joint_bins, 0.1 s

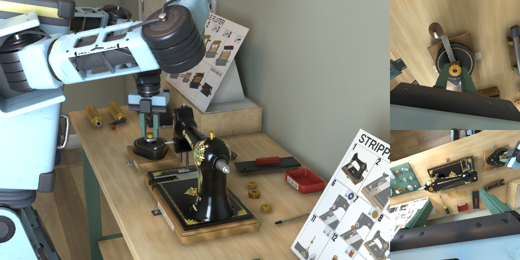R joints 114 42 -68 108 -70 115 -107, 383 -199 411, 0 0 -100, 0 100 0, 110. L joints 93 32 -103 119 -104 79 150, 348 108 85, 0 1 -100, 88 -48 0, 26. Torso joints 504. Base. Camera 0 -1461 696, 28 89 -35, 95 -30 0

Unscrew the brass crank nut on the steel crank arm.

128 128 128 128 128 128 128 255 127 128 129 128 128 129 137 96 128 128 128 128
